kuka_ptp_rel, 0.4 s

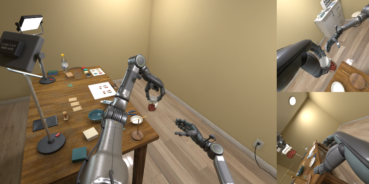R joints 34 -6 64 81 -41 9, 768 92 76, 0 100 0, 100 0 0, 100, tips 18 -3 148, 25 114 149, 5 115 149, -15 115 145, -33 116 126. L joints 64 31 67 67 -109 -46, 762 272 264, 0 -1 -100, -29 96 -1, 38, tips 19 -27 148, 29 -82 149, 8 -83 149, -12 -51 66, -26 -50 60. Torso joints 792. Camera 21 190 747, 83 20 -52, 27 -96 6

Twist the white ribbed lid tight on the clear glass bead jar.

R: PTP_REL {A1 0.01, A2 0.04, A3 -0.03, A4 0.08, A5 -0.01, A6 -0.03}
R: GRIP(100.1)
L: PTP_REL {A1 -8.69, A2 12.01, A3 18.57, A4 6.74, A5 3.21, A6 20.66}
L: GRIP(22.7)
